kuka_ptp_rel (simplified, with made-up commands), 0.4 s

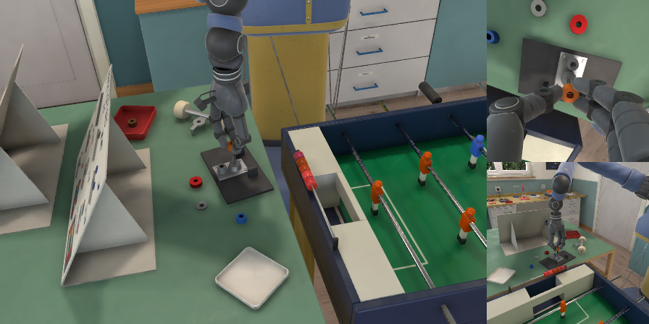R joints 117 30 -125 105 -66 18 -51, 755 -173 857, -2 -1 -100, -84 -54 3, 12, tips 0 -18 176, 15 16 178, -15 19 178. Torso joints 563. Base. Camera 1699 -80 1576, -77 -6 -64, -2 100 -6

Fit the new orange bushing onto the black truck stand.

PTP_REL {A1 -0.78, A2 -0.04, A3 -0.12, A4 -0.09, A5 0.36, A6 -0.71, A7 0.03}
GRIP(0.0)
